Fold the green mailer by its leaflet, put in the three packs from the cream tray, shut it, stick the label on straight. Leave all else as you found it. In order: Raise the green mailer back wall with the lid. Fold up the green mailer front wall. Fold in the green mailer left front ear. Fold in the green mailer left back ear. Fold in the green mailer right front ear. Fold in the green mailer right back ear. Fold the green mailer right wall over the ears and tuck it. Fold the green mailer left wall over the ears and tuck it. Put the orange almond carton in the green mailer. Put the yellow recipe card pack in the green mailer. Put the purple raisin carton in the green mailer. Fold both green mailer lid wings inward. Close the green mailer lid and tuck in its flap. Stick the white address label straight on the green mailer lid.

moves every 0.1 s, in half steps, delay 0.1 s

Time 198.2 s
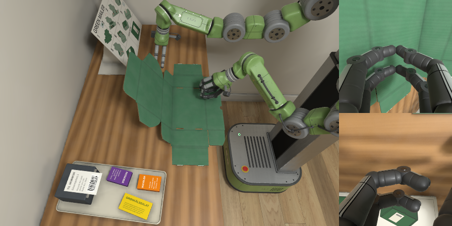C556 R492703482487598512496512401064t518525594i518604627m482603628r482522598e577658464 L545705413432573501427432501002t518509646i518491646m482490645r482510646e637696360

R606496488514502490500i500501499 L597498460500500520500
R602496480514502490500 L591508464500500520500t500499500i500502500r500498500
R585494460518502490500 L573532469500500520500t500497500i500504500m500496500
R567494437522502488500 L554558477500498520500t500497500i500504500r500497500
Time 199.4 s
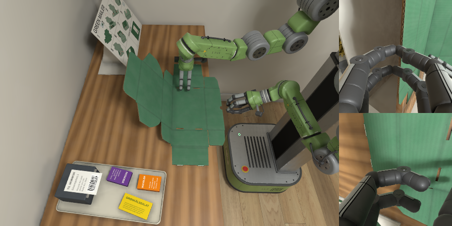C556 R519702446501591541498541409064t518525594i518604627m482603628r482522598e591660441 L571716401415553502447415501000t518505646i518495646m482490644r482501643e650693329

R502500500 Lt500499499m500497501
Lt500499499r500503501
R502500500 Li500503498
R502504494 L500500502t500502499i500499499m500498500r500504501
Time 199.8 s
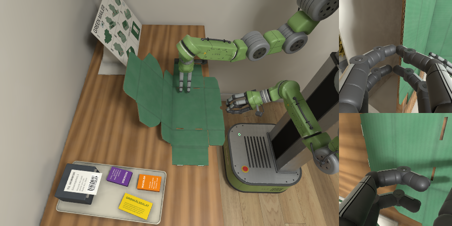C556 R519702445501591541498541409064t518525594i518604627m482603628r482522598e591660441 L571716401415553502447415501000t518507646i518494646m482487645r482504645e650693329

R500512488 L498500504t500509500i500490500m500496501r500511501
R498522482 L498500504500498502500t500514501i500485501m500494502r500514502
R498530480500498500500 L498498502r500512501
R500532486 Lr500507501
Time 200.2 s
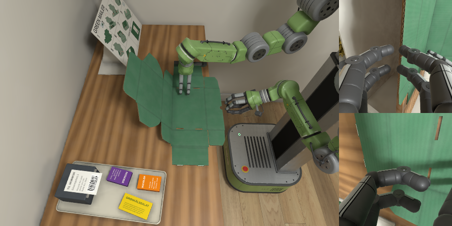C556 R519705442501591541498541409064t518525594i518604627m482603628r482522598e591662440 L570716402415553501447415500018t518518646i518484646m482483646r482515646e650693330

R502530494 L498498500t500501500i500498500
R502524500 L486498500
R504526502i500504496m500500499 L470500501t500499500
L456500501
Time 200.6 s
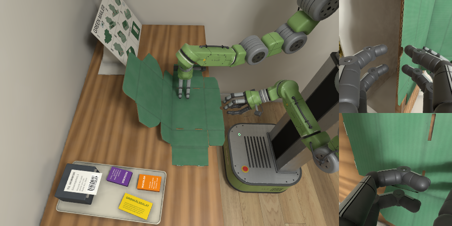C556 R518709441500592538499538408064t518525594i518605627m482604628r482522598e591665440 L568716402415552501448415500025t518521647i518480647m482481647r482519647e651694332

L452498501t500499500
Ri500501498m500499501 L458486501500502498500t500499500i500501500
Ri500501499m500497503 L466474499500506496500
Ri500499500m500496504 L476458498500508494500
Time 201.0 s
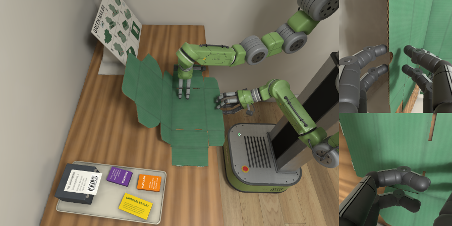C556 R518710441499593536499536407066t518525594i518607625m482604627r482522598e591666440 L559715402416554502446416501024t518520647i518480647m482480647r482519647e653695338

L482448500500508494500
L478444500500508494500i500503499m500503499
Ri500496503m500500501 L468448501500508494500i500505499m500505499
Ri500495505m500501499 L456454503500506494500i500507498m500507498
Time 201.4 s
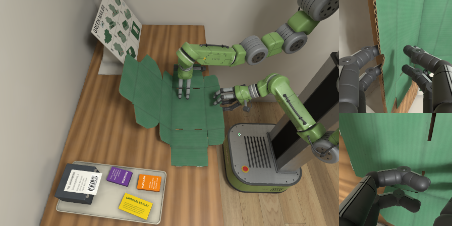C556 R518710440499593535498535407065t518525594i518605626m482603629r482522598e591665440 L555705402419558507442419504028t518519647i518475648m482476648r482519647e652695344

Rm500502498 L450462505500502494500i500509498m500508498
Rm500502498 L446472503498500494500i500510498m500508498
Ri500495505 L442480503498500494500i500510498m500507498
Ri500493507m500498502 L442490503500500494500i500510498m500507498
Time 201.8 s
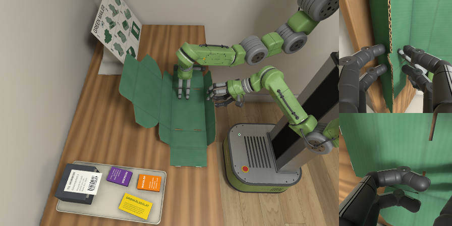C556 R518710441500593536498536407066t518525594i518607625m482605627r482522598e591666440 L545699402422562508438422506026t518519647i518477647m482480647r482519647e644695354

L446498501500500494500
L456504501500500496500i500510497
L468506501500500498500m500498501
R506516504 Li500507498m500496501
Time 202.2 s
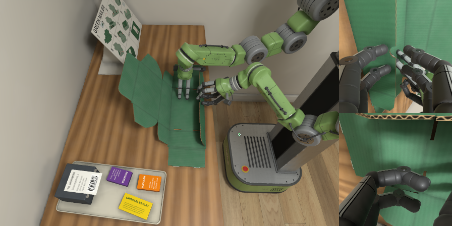C556 R518710441499593536497536407066t518525594i518607625m482605627r482522598e591665440 L535699402425565507435424506020t518519647i518483646m482486645r482519647e637695359

L494502502i500504499
Li500503500m500497501
Li500502500
L498502500
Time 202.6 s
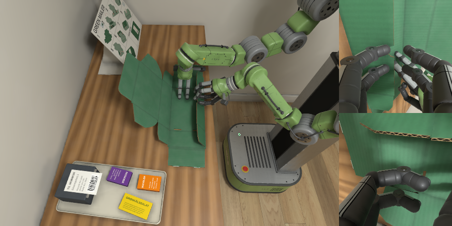C556 R518710440499593536497536407066t518525594i518607625m482605627r482522598e591665440 L534699402425566507435424506019t518519647i518484646m482482646r482519647e636695360

L494506500500502498500i500501500
L490508498
L482510494500504498500i500501500
L476514490500506500500i500500501
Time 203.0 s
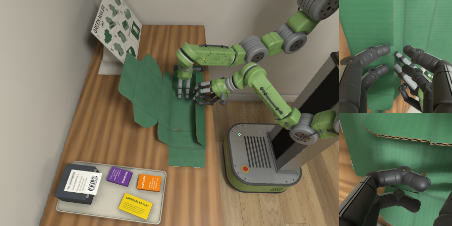C556 R518710441499593536497536407066t518525594i518607625m482605627r482522598e591665440 L532699402426566508434425507020t518519647i518484646m482481647r482519647e635695360

L478512490
L486510494498502500500i500501500
hold
L494504498500502500500
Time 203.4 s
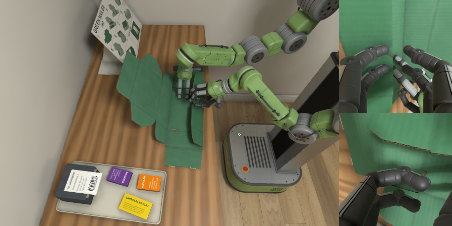C556 R518710440500593536497536407066t518525594i518607625m482605627r482522598e590665440 L529701401426567510434425509021t518519647i518483646m482481647r482519647e634695361

L496504498i500499501
hold
Li500499501
hold
Li500498501
L500504500
L510498500
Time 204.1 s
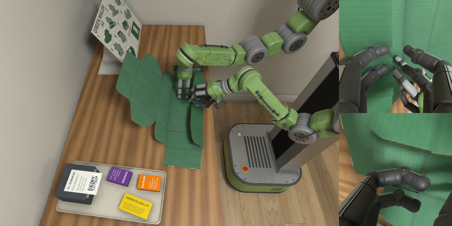C556 R518710440500593536497536407066t518525594i518607625m482605626r482522598e590665440 L529701401426567511434426509021t518519647i518482646m482481647r482519647e634695360

L528492497500500504500
L558484497500500506500i500497502
L584476496500500508500i500496502
L592460496500500508500i500496501
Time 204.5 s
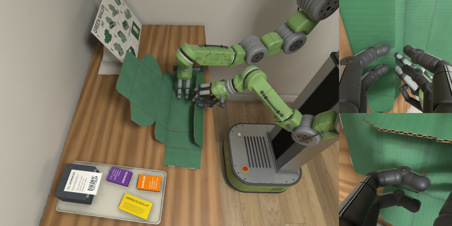C556 R518710440500593536497536407066t518525594i518607625m482605626r482522598e590665440 L537698400424564511436423509022t518519647i518481647m482481647r482519647e643695355

L584450496
L566452499i500500499
L546462499i500502499
L524478500e506490490
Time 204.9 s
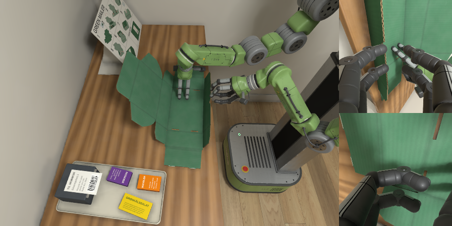C556 R518710440500593536497536407066t518525594i518607625m482605626r482522598e590665440 L552688399422562511439421509024t518519647i518479647m482481647r482519647e648692349

Le502494494
hold
hold
Lt500491500i500491500m500492500r500493501
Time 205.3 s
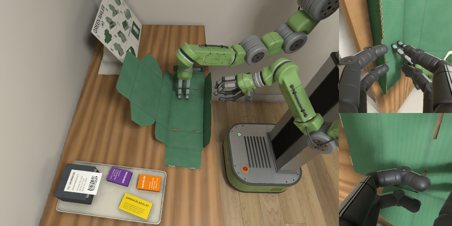C556 R518710440500593536498536407066t518525594i518607625m482605626r482522598e591665440 L554687399422562511438422509023t518519647i518481647m482481647r482519647e649691349

Lt500479492i500487502m500488502r500487495
Lt500475486i500486502m500486502r500487495
Lt500476485i500486502m500486502r500487495
Lt500479482i500486501m500486501r500488494
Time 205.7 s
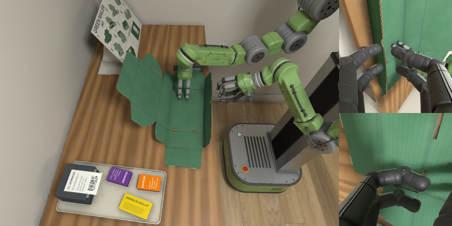C556 R518710440500593536498536407066t518525594i518607625m482605626r482522598e591665440 L554687399422562511438422509011t518494635i518466649m482467649r482506642e648691349

Lt500482482i500485500m500485500r500488493
Lt500485483i500485500m500485500r500488493
Lt500489487i500485499m500485499r500489492
Lt500495488i500485498m500485498r500489492
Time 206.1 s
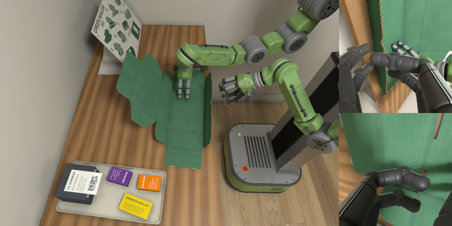C556 R518710440500593536498536407066t518525594i518607625m482605627r482522598e591665440 L554687399422562511438422509008t518472614i518448649m482449649r482492635e648691349

Lt500499495i500485497m500485497r500490491
Lt500501499i500485497m500485497r500491492
Lt500502498i500486496m500486496r500494493
L500500498502498500500t500501498i500486495m500486495r500496494
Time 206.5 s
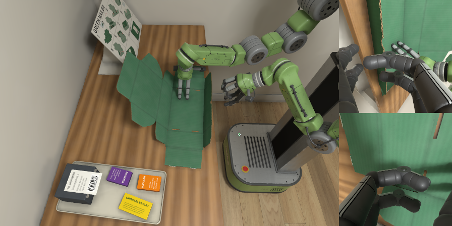C556 R518710440500593536498536407066t518525594i518607625m482605627r482522598e591665440 L554687399422562511438422509025t518472609i518431646m482432646r482481625e648691349

L500504484506492492500t500501497i500486494m500486494r500498495
L499510464512482482500t500500497i500486494m500486494r500499496
L499516442519470472500t500500496i500488494m500488494r500499495
L499520426523462464500t500500496i500491496m500491496r500499496
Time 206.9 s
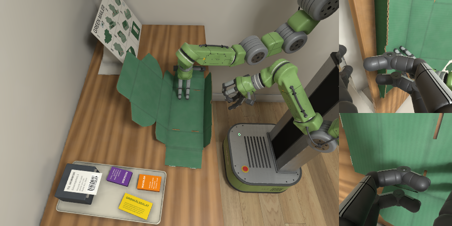C556 R518710440500593536498536407066t518525594i518607625m482605627r482522598e591665440 L554689392429570507429429494042t518472604i518415639m482416639r482479619e648691351

L496522416525458457500t500500497i500493496m500493497r500499496
L496522414527456457500t500501497i500494497m500495498r500499496
L496522414527456457500i500494497m500495498r500499496
L496524414525456457500t500502498m500495497r500500495
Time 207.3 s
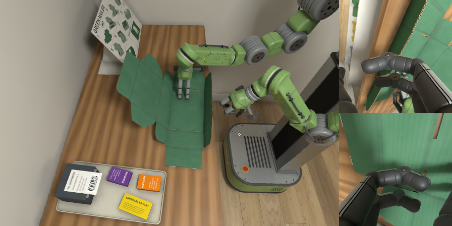C556 R518710440500593536498536407066t518525594i518607625m482605627r482522598e591665440 L554694374452588505419458459051t518473600i518406635m482408636r482477614e643687357

L496522414523456460500t500502498i500495497m500495497r500500496
L496520416517454466500t500501498i500495497m500495497r500500496
L494516418503448474500t500501497i500495496m500496497r500500495
L490512420490442482500t500501497i500495496m500496497
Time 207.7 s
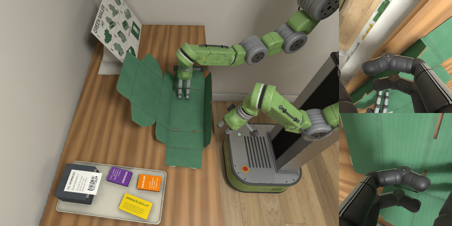C556 R518710440499593536498536407066t518525594i518607625m482605627r482522598e591665440 L554699356474596504432484429059t518475598i518399631m482401632r482477608e634681357

L488508422482440488500t500501497m500496496r500500495
L488506422478438490500t500501497i500498498m500497497r500500495
L488506422478438488500
L487506426478442490500t500501498m500499500r500501496
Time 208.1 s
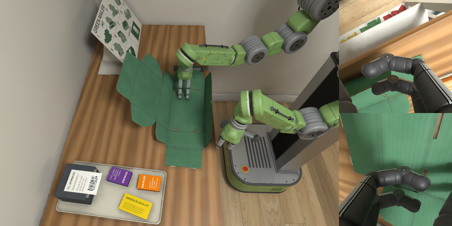C556 R518710440499593536498536407066t518525594i518607625m482605627r482522598e591665440 L551701338486597482467478408063t518476594i518397628m482399629r482477602e627677356

L489504438480452492500m500500501r500501496
L493504454484464494500t500500501m500499500r500501496
L496502478492482498500t500499501m500499499
L498500494496494500500t500499501m500499499
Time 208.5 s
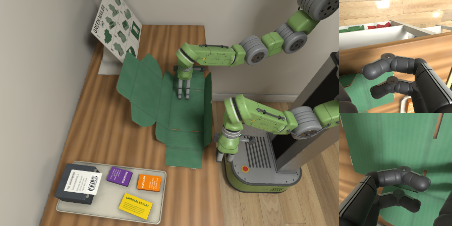C556 R518710440499593536498536407066t518525594i518607625m482605627r482522598e591665440 L550701328497595470491470405064t518476594i518397628m482397629r482478598e621675355

Lt500499501
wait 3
Lt500499501
L500500502
Le506476500
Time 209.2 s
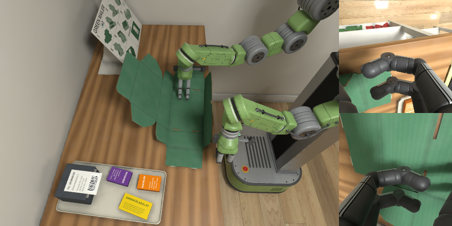C556 R518710440500593536498536407066t518525594i518607625m482605627r482522598e591665440 L550701328497595469491469405062t518475595i518397628m482397628r482478597e621675355

Lt500500499e506476500
Lt500501499e506476500
Lt500501499e506476500
Le506476500
Le506476500
L496506502502500496500
L492520502506498492500
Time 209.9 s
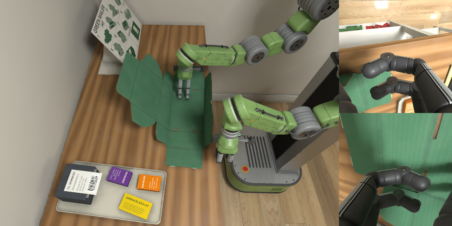C556 R518710440499593536498536407066t518525594i518607625m482605626r482522598e591665440 L550702328498595470491470405063t518475594i518397628m482397628r482478597e620675355

L482528502508498488500
L468532503508498486500
L456518507506500488500
L448498511504500494500
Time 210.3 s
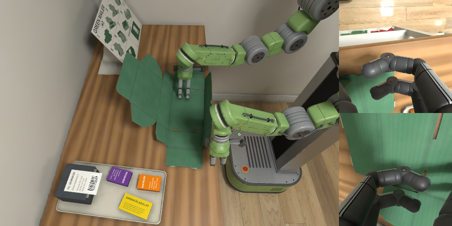C556 R518710440499593536498536407066t518525594i518607625m482605627r482522598e591665440 L544708329507596475489475404063t518475594i518397628m482397628r482478597e611673354

L444484519
L443482527m500499499
L445484533
L447488539m500498498
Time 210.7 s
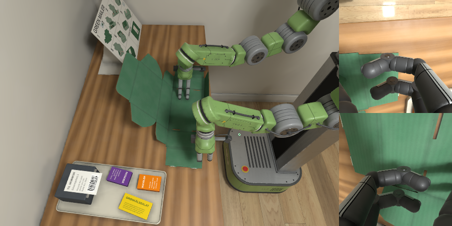C556 R518710440499593536498536407066t518525594i518607625m482605627r482522598e591665440 L532705333508596475489476404063t518475594i518397628m482397629r482478597e599668354

L451492543m500497497
L457494547m500496496
L471494553498500502500m500496496
L491496558494500502500m500497497
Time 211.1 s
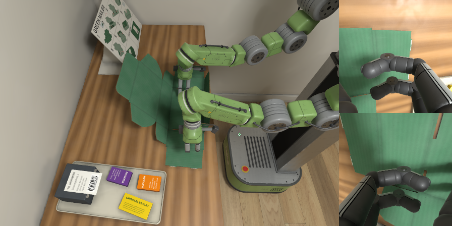C556 R518710440499593536498536407066t518525594i518607625m482605627r482522598e591665440 L523704343508596474489475404062t518475594i518398629m482395626r482478597e591666358

L513498560494500500500i500498498m500500501
L531500555494500500500i500498499m500502502
L539504543494502502500i500499499
L539508531496500500500m500501501
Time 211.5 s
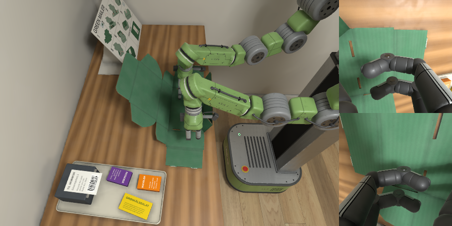C556 R518710440500593536498536407066t518525594i518606625m482605627r482522598e591665440 L527704354507595470489471405062t518475594i518397629m482397629r482478597e597666363

L528506517498500500500i500498499m500496497
L512504508i500498499
Li500499500m500499499
L500500500i500499500m500501501
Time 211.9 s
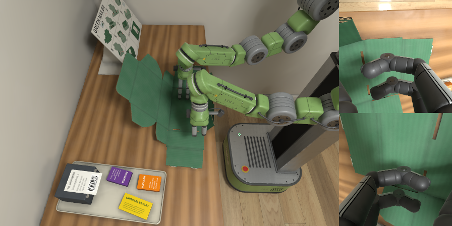C556 R518710440500593536498536407066t518525594i518606625m482605627r482522598e591665440 L531705356507595469489470405064t518475594i518396628m482395626r482478597e600666364

Li500501501
Li500498497
L494498496i500496495
L484494488
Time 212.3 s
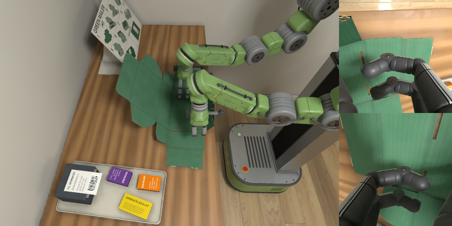C556 R518710440500593536498536407066t518525594i518606625m482605627r482522598e591665440 L531704356507595469489470405063t518475594i518396628m482396628r482478597e599666364

L469494473504500498500
L459494455506500498500
L463496439508500500500
L483500428508500502500
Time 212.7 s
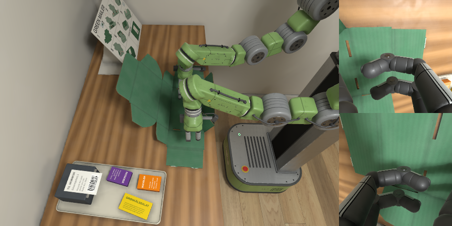C556 R518710440499593536498536407066t518525594i518606625m482605627r482522598e591665440 L523704347508596473489474404063t518475594i518396628m482396628r482478597e592664360

L486508420510500506500i500496496
L472518417512498510500i500497497
L450522421514498514500i500498498
L433524429514500516500
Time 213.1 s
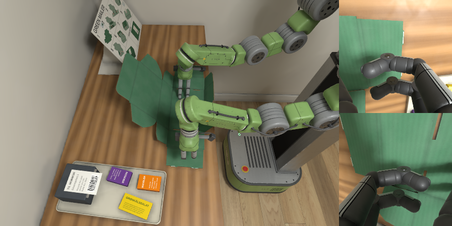C556 R518710440499593536498536407066t518525594i518606625m482605627r482522598e591665440 L517707331503598482491482402065t518475594i518395627m482396628r482478597e588669351

L415518450510500516500
L402508476504500516500i500499499
L418500496500500514500
L458496503i500499499
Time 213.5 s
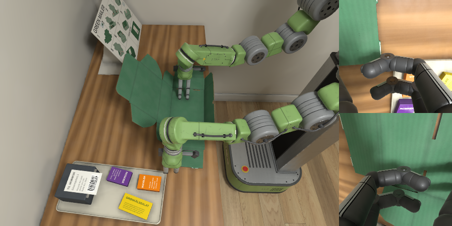C556 R518710440499593536499536407065t518525594i518606626m482605627r482522598e591665440 L499710323495599487493486401064t518475594i518395627m482396628r482478597e576665345

hold
L500498504
hold
L476500504500502504500
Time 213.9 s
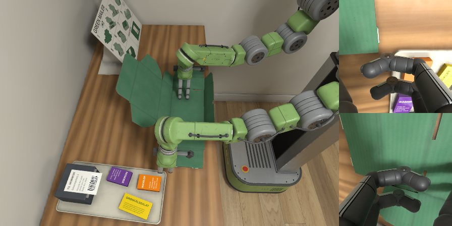C556 R518710440499593536498536407065t518525594i518606626m482605627r482522598e591665440 L497709323493599486493486401065t518475594i518395627m482396628r482478597e575665345

L432500507502500508500
L412500514502500510500
L422504524500500512500
L457512533
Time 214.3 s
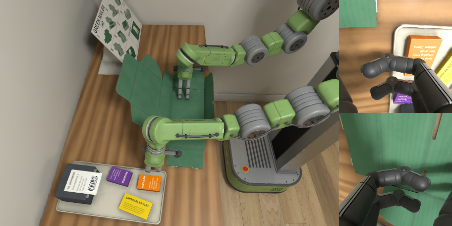C556 R518710440499593536499536407065t518525594i518606626m482605627r482522598e591665440 L482710326487598487494486401064t518475594i518396628m482396628r482478597e566655346

Ri500501498 L495518544500500506500i500498498
Ri500502497m500496504 L523510542i500499499
Ri500503497m500495505 L541492527498500502500i500499498
Ri500503496m500492507 L546472515494500500500i500497497
